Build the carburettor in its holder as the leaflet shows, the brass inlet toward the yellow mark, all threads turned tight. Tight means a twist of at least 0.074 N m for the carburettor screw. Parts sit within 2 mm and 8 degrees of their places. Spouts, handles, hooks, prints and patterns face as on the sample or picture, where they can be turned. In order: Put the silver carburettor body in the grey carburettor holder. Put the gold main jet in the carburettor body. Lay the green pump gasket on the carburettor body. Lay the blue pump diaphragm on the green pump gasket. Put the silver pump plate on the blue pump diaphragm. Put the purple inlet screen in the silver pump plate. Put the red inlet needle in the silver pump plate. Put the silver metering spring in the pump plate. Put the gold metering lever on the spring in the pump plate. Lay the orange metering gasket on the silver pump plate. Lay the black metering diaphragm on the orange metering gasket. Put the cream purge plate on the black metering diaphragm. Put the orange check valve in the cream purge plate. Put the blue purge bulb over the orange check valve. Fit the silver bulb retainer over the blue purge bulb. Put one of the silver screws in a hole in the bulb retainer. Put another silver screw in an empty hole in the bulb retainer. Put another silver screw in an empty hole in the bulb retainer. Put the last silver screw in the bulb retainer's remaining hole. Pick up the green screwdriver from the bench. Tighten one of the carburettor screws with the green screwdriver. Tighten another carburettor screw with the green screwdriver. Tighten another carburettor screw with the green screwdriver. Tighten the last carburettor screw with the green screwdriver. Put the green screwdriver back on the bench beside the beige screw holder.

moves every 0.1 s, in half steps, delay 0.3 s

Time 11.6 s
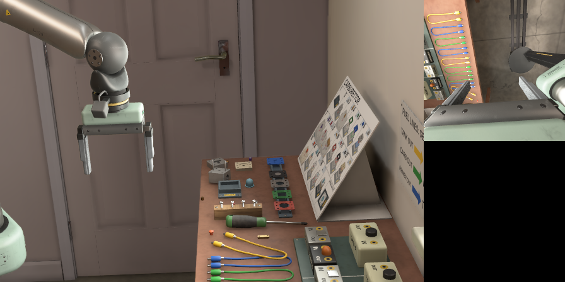C521 R449638564500600500400500501110e371556605

hold
B501501500
B504506500
B509513500
B511516500
B507511500
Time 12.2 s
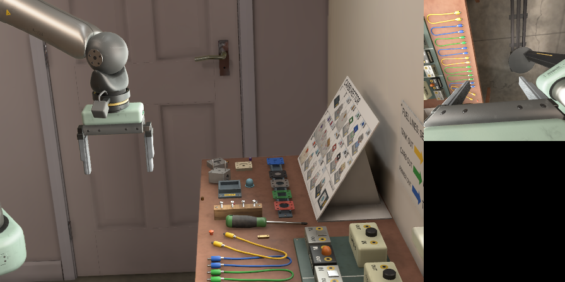C521 R449638564500600500400500501110e371556605

hold
hold
hold
hold
